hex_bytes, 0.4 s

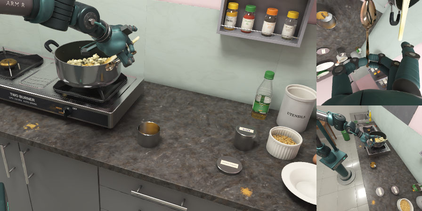R -65 419 994, 50 63 59, -26 -54 80, 1, tips 0 -14 129, 35 82 143, 12 6 131, -12 6 130, -35 85 142. Camera 749, 3 53 85, 100 -6 0

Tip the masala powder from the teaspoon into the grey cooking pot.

7054C1A7E92B7ED860FFF800800800800800800800800800800800800800800800
